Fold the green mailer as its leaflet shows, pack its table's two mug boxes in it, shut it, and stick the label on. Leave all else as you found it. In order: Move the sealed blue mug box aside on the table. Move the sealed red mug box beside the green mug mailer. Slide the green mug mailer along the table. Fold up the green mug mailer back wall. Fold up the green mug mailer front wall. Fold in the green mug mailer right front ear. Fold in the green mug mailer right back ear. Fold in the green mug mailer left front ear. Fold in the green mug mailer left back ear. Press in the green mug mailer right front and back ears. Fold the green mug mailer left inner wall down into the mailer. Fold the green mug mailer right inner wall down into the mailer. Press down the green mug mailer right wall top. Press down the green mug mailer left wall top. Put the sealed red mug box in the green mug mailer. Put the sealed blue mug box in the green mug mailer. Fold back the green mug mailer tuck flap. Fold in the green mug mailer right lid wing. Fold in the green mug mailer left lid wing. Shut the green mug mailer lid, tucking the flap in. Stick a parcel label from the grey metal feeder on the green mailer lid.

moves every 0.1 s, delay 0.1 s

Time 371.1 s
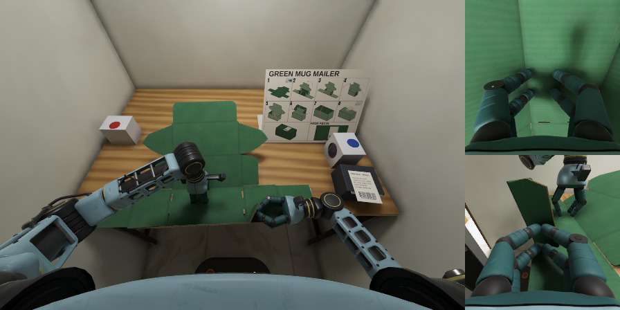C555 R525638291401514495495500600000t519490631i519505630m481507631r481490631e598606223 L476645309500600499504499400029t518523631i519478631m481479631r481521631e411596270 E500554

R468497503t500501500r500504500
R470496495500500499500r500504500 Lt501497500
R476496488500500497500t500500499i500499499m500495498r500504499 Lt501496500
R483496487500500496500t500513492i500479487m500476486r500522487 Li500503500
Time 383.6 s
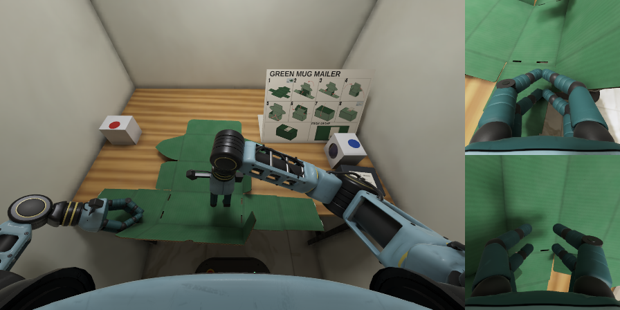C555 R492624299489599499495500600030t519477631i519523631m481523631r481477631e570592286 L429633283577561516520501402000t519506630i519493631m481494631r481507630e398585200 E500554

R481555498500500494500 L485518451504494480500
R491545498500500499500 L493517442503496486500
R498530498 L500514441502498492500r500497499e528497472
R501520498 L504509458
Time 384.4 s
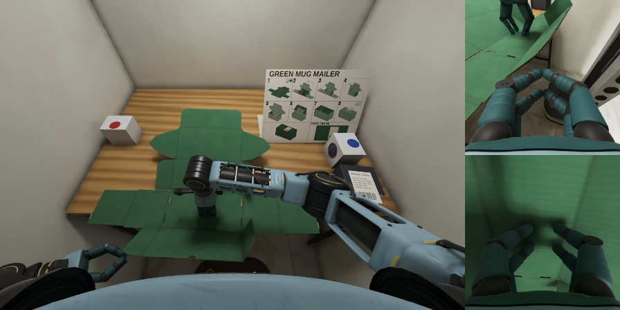C555 R483645300500600500495500600029t519478630i519524631m481524631r481478630e558593286 L424641257589537527529501404000t519507631i519492631m481493631r481508631e412586187 E500554

Rt500499500i500499500r500500501 Lt500489493i500519489m500518489r500482489
Rt500503500i500494499m500493499r500506499 Lt500477485i500534474m500534474r500466475
Rt500507498i500488497m500488497r500512497 Lt500472479i500539463m500539463r500461464
Rt500510497i500484495m500484495r500516495 Lt500479486i500531474m500532474r500468475
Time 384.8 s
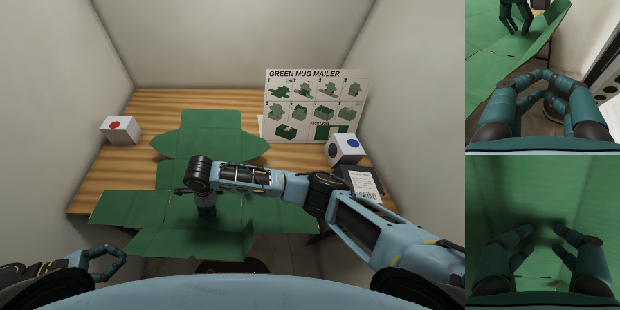C555 R483645299500600501495499600029t519478630i519524631m481524631r481478630e558593286 L424641257589537527529500404000t519505629i519495629m481495629r481505629e412586187 E500554

Rr500514496 L501500503t500486491i500524483m500524483r500476483
Rt500506500i500495499m500492499r500504499 L501501504t500492495i500515490m500516490r500484490
Rt500501502i500503502m500501502r500496502 Lt500498499i500506496m500507496r500494496
Rt500494504i500514505m500513505r500485505 Lt500504502i500496501m500497501r500504501
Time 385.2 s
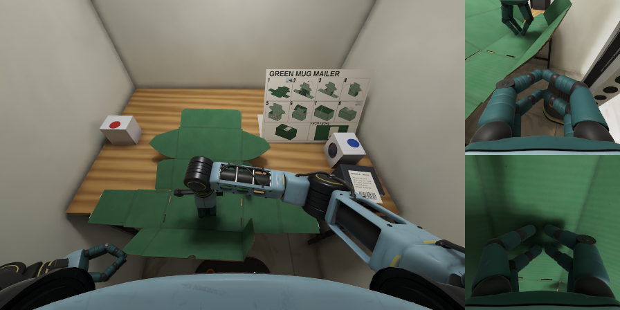C554 R483645299499600499494501600010t518483628i519509627m481510627r481491627e559593286 L424641258589537527528500404000t519506628i519495628m481495629r481505629e412586187 E500554

Rt501492504m500515504 L500500503t500504501i500496501m500497500
Rt501492504i500513503m500517504r500486504
Rt501493504i500513503m500516504r500486503 Lt500493496i500511494m500511494r500489494
Rt501493504i500512503m500515504r500486503 Lt500480489i500528481m500528481r500472481
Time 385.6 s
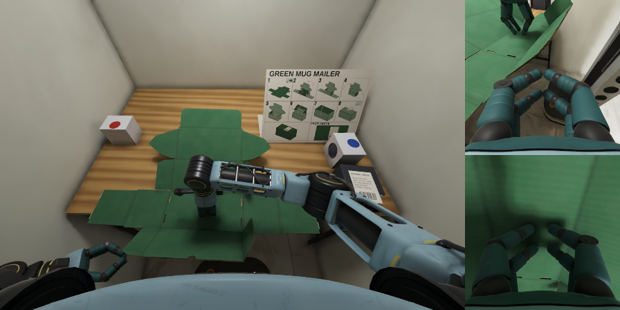C555 R483645299499600500494500600021t518480630i519517629m481517629r481484629e559593286 L424642258589537527528500404001t519509629i519492629m481492629r481509629e412586187 E500554

Rt501493503i500511502m500514503r500487503 Lt500472481i500538466m500537466r500462466
Rt501492503i500509502r500489502 Lt500478485i500531474m500531473r500468473
Rt501491502m500512502r500491502 Lt500485491i500524483m500524483r500475482
Rm500511502 Lt500491495i500516490m500515490r500483489
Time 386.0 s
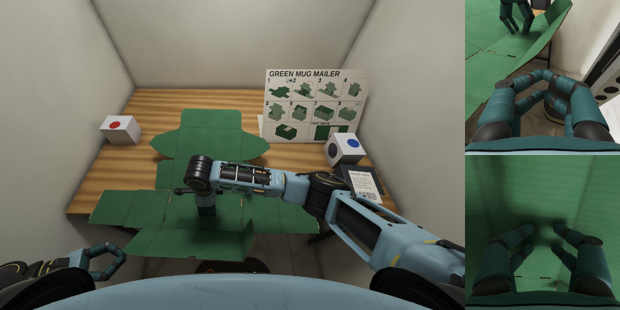C555 R483645299500600500495500600029t518479631i519525631m481524631r481476631e559593286 L424641258589537527529500404000t519505627i519496627m481496627r481506628e412586187 E500554

Rt501491502 Lt500497499i500507496m500507496r500492495
Rt501491502 Lt500503502i500498501m500497501r500502501
Rt501490502i500505501m500509502r500493502 Lt500505502i500495502m500495502r500505502
Rm500508502 Li500495502
Ri500504501r500494502 Lt500495497i500507496m500506496r500493496
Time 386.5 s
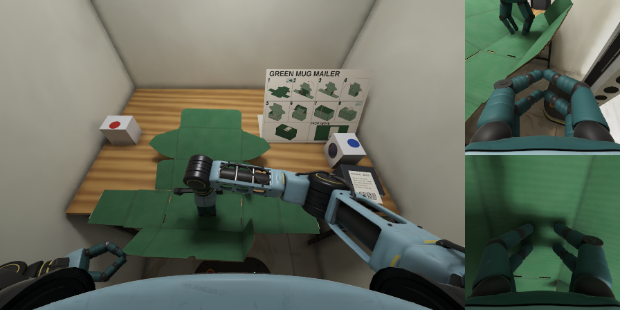C555 R483644299500600500495500600030t518478631i519525631m481525631r481475631e558593286 L424641258589537527529500404001t519509629i519493628m481492628r481509629e412586187 E500554

Rt501490502 Lt500481490i500526483m500525483r500474483
Ri500503501m500507502 Lt500472481i500538467m500537467r500462467
Rt501490502r500495502 Lt500478485i500532474m500532474r500468473
Lt500484490i500524482m500524482r500476482
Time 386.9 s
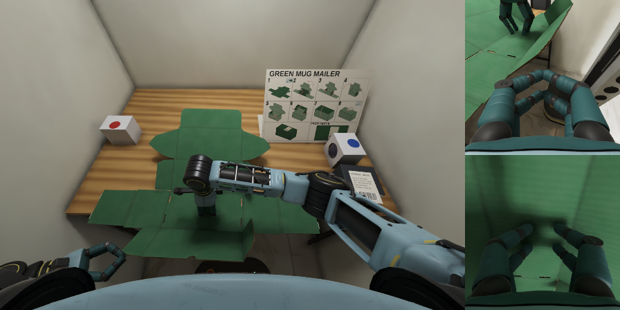C555 R483644300500600500495500600031t519477631i519525631m481525631r481475631e558593286 L424641258589537527529500404000t519506627i519496626m481495626r481506627e412586187 E500554

Rt501489502i500502501m500506502r500496502 Lt500490494i500516489m500516489r500483489
Lt500496498i500508495m500508496r500492495
Rr500497502 Lt500502501i500499500m500498501r500501500
Ri500501501 Lt500505503i500494503m500494503r500506503
Rm500505502 Lt500505502r500505502
Rt500491502r500498502
Lt500488494i500517490m500518490r500482490
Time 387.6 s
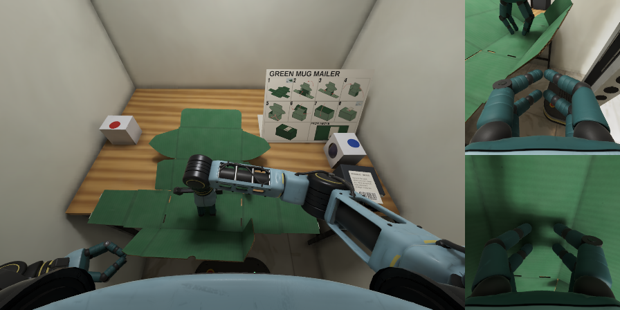C555 R483644300500600500495500600032t519476631i519525632m481524632r481475632e558593286 L424641258589537527529500404004t519511630i519491629m481491628r481510629e412586187 E500554

Ri500500501m500505501 Lt500475485i500533475m500534475r500466475
Rt500492502r500499501 Lt500472480i500537467m500538467r500462467
Rt500493502m500504501 Lt500478485i500530475m500531474r500468474
Rt499493501 Lt500484490i500523483m500524482r500475482
Rt499494501i500499500r500500501 Lt500490495i500516490m500516489r500483489
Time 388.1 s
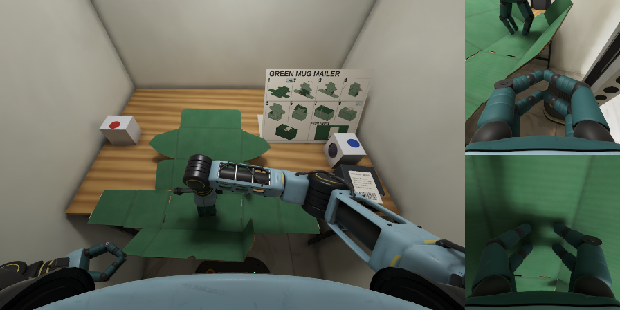C555 R483644300500600500495500600033t519475632i519524632m481524632r481475632e558593286 L424641258589537527529500404000t519506627i519496626m481496626r481505626e412586187 E500554

Rm500503500 L502501501500502498500t500496498i500507496m500508495r500491495
Rr500501500 L505501502500508494500t500502502i500498501m500499501r500501501
Rt500495501i500498500 L509501502501513490500t500506503i500493503m500494503r500506503
Rm500502500 L511501503501517488500
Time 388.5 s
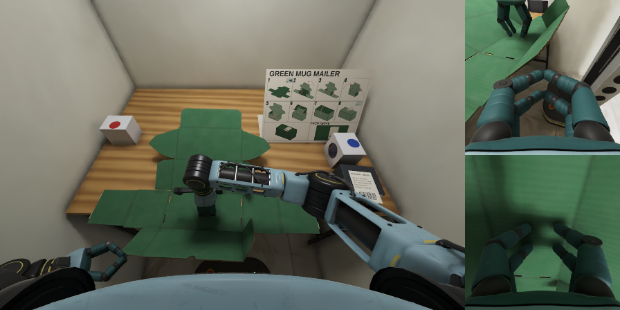C555 R483644300500600500495500600033t519475631i519525632m481525632r481476631e558593286 L425642258592533522524500403000t519508628i519495627m481494627r481507627e411587188 E500554

Rt500496501 L511501503502518487500t500499500i500501500m500500499r500500499
Rm500501500r500502500 L511501503502518487500t500484492i500521488m500521487r500479487e480508532
Ri500497500 L509501506501516489500t500473482i500536472m500536471r500464471e478504532
Rt499497501 L505500515500510493500t500475482i500534471m500534471r500466471e477499531
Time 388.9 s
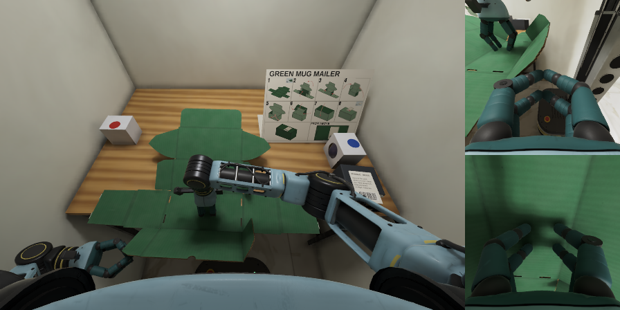C555 R483645299500600500495500600033t519475631i519525631m481525631r481475631e559593286 L429642258598518503503500400000t519507628i519496626m481495626r481506626e406592198 E500554

L501499524t500482488i500526480m500526480r500474480e481500528
Rt499498501i500496500m500500501r500503501 L500497530t500488494i500518488m500518488r500481488e487502524
Ri500496499 L500496532t500494497i500510494m500510494r500490494
Rt500499501i500495499m500499501 L501494532t500501500i500501499m500501499r500499499
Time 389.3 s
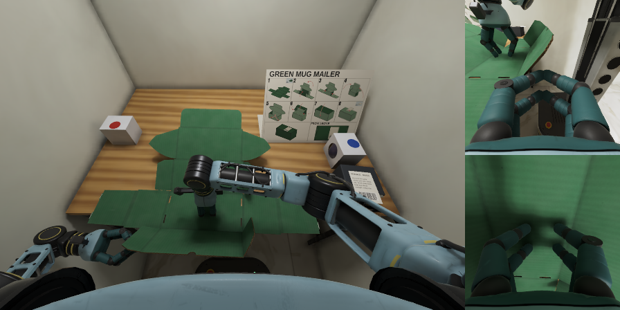C555 R483645299500600500495500600033t518475631i519525631m481525631r481476631e559593286 L430641266599513496496500400000t519506627i519496626m481496626r481506626e399592208 E500554

L504492532t500505502i500493503m500494503r500506503
Rt500499501i500499500m500498500r500503500 L509491530t500505502
Ri500502500 L514490528500500500500i500493503
Rm500497500r500503500 L520491524t500491496i500509495m500512494r500488494
